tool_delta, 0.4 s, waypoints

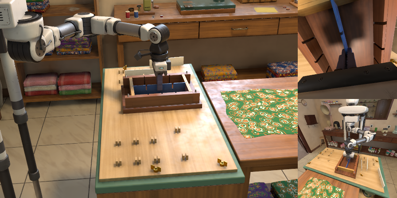R 27 678 1396, 0 100 0, -10 0 99, 3. Base. Camera 743, -1 46 89, 100 2 0

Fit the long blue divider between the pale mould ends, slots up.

R500500501500500501517 B500500500
